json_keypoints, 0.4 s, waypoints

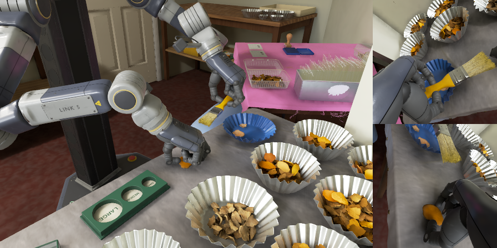R 502 -141 -5, 0 0 -100, 76 65 0, 15, tips 17 25 106, 18 67 107, 7 44 71, -10 40 63, -21 39 57. L 514 31 85, 0 0 -100, -100 4 0, 4, tips 18 -33 106, 19 -59 108, 6 -45 62, -10 -43 56, -22 -42 51. Base. Camera 787 -550 405, -49 71 -51, 83 56 -2
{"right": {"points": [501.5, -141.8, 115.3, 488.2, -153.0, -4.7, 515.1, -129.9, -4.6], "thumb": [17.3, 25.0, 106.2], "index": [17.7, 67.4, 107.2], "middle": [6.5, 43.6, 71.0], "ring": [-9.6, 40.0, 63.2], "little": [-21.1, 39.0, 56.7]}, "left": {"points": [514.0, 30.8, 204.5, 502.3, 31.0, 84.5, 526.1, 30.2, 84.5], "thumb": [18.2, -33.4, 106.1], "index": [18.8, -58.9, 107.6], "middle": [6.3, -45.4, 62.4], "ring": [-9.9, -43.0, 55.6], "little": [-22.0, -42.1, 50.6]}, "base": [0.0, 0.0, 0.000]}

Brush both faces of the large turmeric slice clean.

{"right": {"points": [500.6, -141.3, 113.7, 488.7, -151.2, -6.2, 512.0, -131.2, -6.3], "thumb": [17.3, 27.8, 105.2], "index": [18.3, 62.6, 106.2], "middle": [6.5, 43.6, 66.5], "ring": [-9.5, 40.0, 58.7], "little": [-20.6, 40.0, 53.3]}, "left": {"points": [513.7, 30.6, 204.5, 503.8, 30.7, 84.5, 523.8, 30.0, 84.6], "thumb": [18.4, -39.0, 103.7], "index": [19.5, -52.3, 104.7], "middle": [6.4, -44.6, 63.1], "ring": [-10.1, -43.3, 55.5], "little": [-21.3, -41.2, 51.2]}, "base": [-0.2, 0.2, 0.000]}
